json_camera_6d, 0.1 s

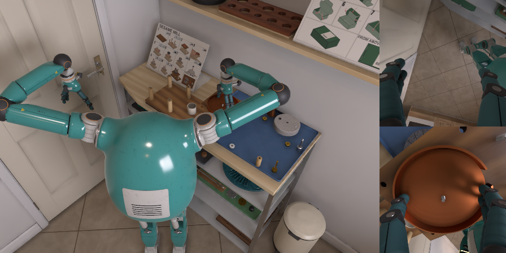R 180 -122 1560, 1 69 72, 35 67 -65, 126, tips 0 -71 147, 12 72 147, -12 74 147. L -538 -112 1426, 1 69 73, 93 27 -26, 126, tips 0 75 145, 12 -74 147, -12 -74 147. Base. Camera 1198, 0 -69 -73
{"right": {"position": [0.180, -0.122, 1.560], "rotation": [0.938, -0.253, 0.238, 0.348, 0.673, -0.653], "gripper": 0.126, "thumb": [0.000, -0.071, 0.147], "index": [0.012, 0.072, 0.147], "middle": [-0.012, 0.074, 0.147]}, "left": {"position": [-0.538, -0.112, 1.426], "rotation": [0.371, -0.676, 0.636, 0.929, 0.266, -0.259], "gripper": 0.126, "thumb": [0.000, 0.075, 0.145], "index": [0.012, -0.074, 0.147], "middle": [-0.012, -0.074, 0.147]}, "base": [0.000, 0.000, 0.000]}

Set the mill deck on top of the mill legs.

{"right": {"position": [0.139, -0.150, 1.568], "rotation": [0.937, -0.255, 0.239, 0.349, 0.673, -0.652], "gripper": 0.126, "thumb": [0.000, -0.100, 0.131], "index": [0.012, 0.093, 0.136], "middle": [-0.012, 0.094, 0.136]}, "left": {"position": [-0.538, -0.111, 1.426], "rotation": [0.371, -0.677, 0.636, 0.929, 0.265, -0.260], "gripper": 0.126, "thumb": [0.000, 0.075, 0.145], "index": [0.012, -0.074, 0.147], "middle": [-0.012, -0.074, 0.147]}, "base": [0.000, 0.000, 0.000]}
